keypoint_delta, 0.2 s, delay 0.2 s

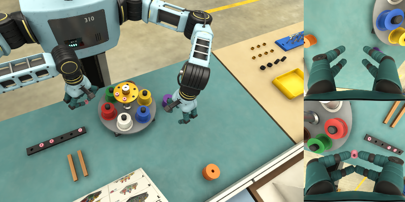R -225 618 379, -1 100 -1, -64 -1 -77, 12, tips 19 -14 109, 19 14 109, -19 7 108, -19 -7 109. L 148 603 329, 0 100 0, -59 0 80, 40, tips 19 28 131, 19 -29 131, -19 -28 131, -19 28 131. Base. Camera 783, 6 84 53, 100 -7 0

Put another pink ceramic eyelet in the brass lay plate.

R595476564499499498503500506t500501499i500498498m500499500r500501499 L501500500502500497497500504i500500500m500499500r500500500 B500500500
